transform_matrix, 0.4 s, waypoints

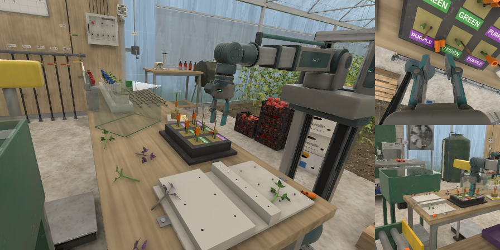R 675 20 954, 3 2 -100, 44 -90 0, 30. Camera 1099 543 1174, -46 -81 -35, -88 47 7
matrix: 0.896 0.444 0.031 0.675 0.443 -0.896 0.018 0.020 0.035 -0.003 -0.999 0.954; gripper: 0.030

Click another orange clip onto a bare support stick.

matrix: 0.896 0.443 0.030 0.675 0.442 -0.897 0.018 0.021 0.035 -0.003 -0.999 0.921; gripper: 0.024
